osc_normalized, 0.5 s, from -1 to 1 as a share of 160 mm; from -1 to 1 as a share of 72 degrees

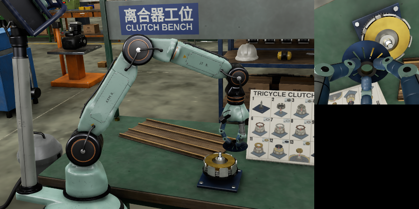R 225 -470 172, 0 1 -100, 77 64 0, 26, tips 0 -20 147, 18 11 147, -19 11 146. Base. Camera -990 -663 772, 87 35 -34, 35 -93 -7

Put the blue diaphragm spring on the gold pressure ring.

[0.000, 0.000, 0.000, 0.000, 0.000, 0.000, 0.84, 0.000, 0.000, 0.000, 0.008, -0.008, 0.000, 0.000, 0.000, 0.000, 0.000, 0.076, 0.000]
